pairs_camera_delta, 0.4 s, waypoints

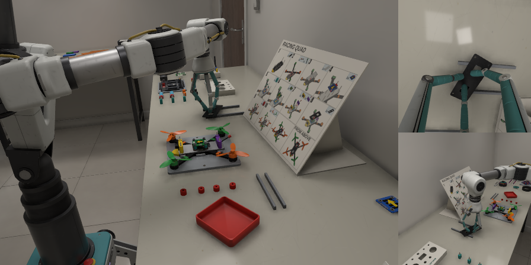R 37 -95 1153, 13 90 41, 94 1 -33, 23, tips 0 -9 198, 20 11 199, -20 11 199. Base. Camera 428, -8 -90 -42

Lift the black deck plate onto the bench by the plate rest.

position x=+0 y=+0 z=+0 grip=+28 thumb thumb_x=+0 thumb_y=-23 thumb_z=+2 index index_x=+8 index_y=+6 index_z=+0 middle middle_x=-8 middle_y=+6 middle_z=+0 | base forward=+0 left=+0 turn_left=+0.0
